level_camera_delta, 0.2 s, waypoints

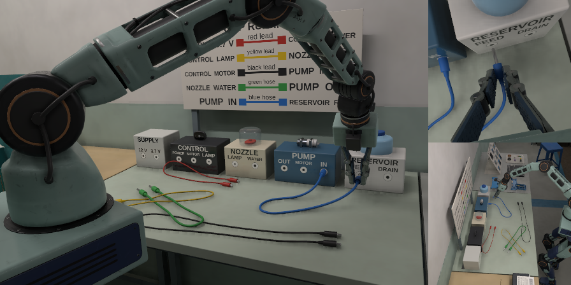R 352 353 938, 19 91 37, 90 -1 -45, 14. Base. Camera 416, -2 25 97, 100 6 0

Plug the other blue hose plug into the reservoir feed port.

R504500508500500500486
